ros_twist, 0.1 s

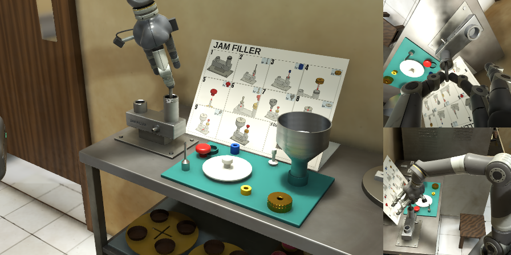R 594 61 209, 29 1 -96, 24 97 8, 5, tips 0 -16 175, 30 95 177, 0 13 178, -30 95 176. Base. Camera 261 -991 562, 32 85 -41, 93 -36 -1

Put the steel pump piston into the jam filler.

twist: {linear: {x: 0.003, y: -0.009, z: 0.057}, angular: {x: 0.00, y: 0.00, z: 0.00}}
gripper: {position: 0.009}
thumb: {thumb_x: 0.000, thumb_y: -0.016, thumb_z: 0.003}
index: {index_x: 0.000, index_y: 0.000, index_z: 0.000}
middle: {middle_x: 0.000, middle_y: 0.016, middle_z: 0.005}
ring: {ring_x: 0.000, ring_y: 0.000, ring_z: 0.000}
cmd_vel: {linear: {x: 0.000, y: 0.000}, angular: {z: 0.00}}
